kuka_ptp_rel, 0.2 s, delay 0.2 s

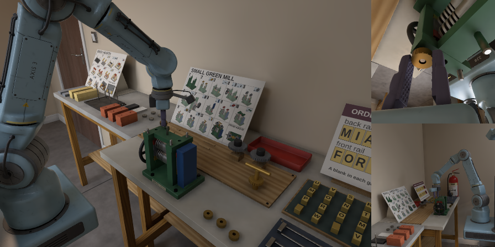R joints 35 17 25 115 -25 59 -161, 462 -99 1035, -1 1 -100, -64 -77 0, 25. Torso joints 517. Base. Camera 0 -670 1369, 64 64 -42, 71 -71 -1

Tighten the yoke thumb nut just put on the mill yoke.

PTP_REL {A1 -3.19, A2 -0.76, A3 -3.80, A4 0.56, A5 2.08, A6 -0.58, A7 18.30}
GRIP(15.1)
